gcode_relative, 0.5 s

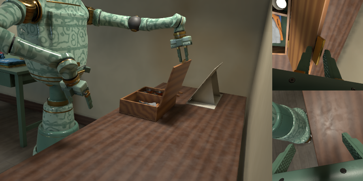R 365 -236 157, -2 44 -90, 100 -1 -3, 101. L 676 279 337, 29 -1 -96, 96 1 29, 25. Base. Camera 1009 -1023 516, -41 87 -28, 89 44 7

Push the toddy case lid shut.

T2 G91 G1 X-0.6 Y0.5 Z-6.3 A0.2 B-0.1 C-0.2 S25.2
